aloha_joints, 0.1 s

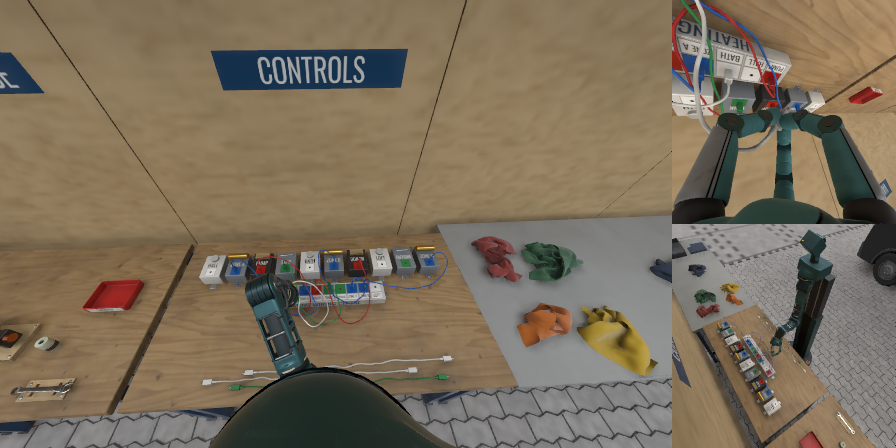R joints -20 9 117 -21 -111 -61, 486 144 192, 47 41 -78, 6 87 49, 4, tips 0 -13 151, 3 1 145, -13 8 151. Torso joints 829. Base. Camera 110 -13 876, 69 -11 -72, -16 -99 0
[-0.350, 0.153, 2.042, -0.371, -1.931, -1.067, 0.03, 0.000, -0.013, 0.151, 0.003, 0.001, 0.145, -0.013, 0.008, 0.151, 0.829, 0.000, 0.000, 0.000]

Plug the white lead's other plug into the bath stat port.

[-0.326, 0.202, 1.973, -0.619, -1.847, -1.242, 0.00, 0.000, 0.005, 0.141, -0.003, -0.003, 0.141, 0.008, -0.007, 0.136, 0.829, 0.000, 0.000, 0.000]
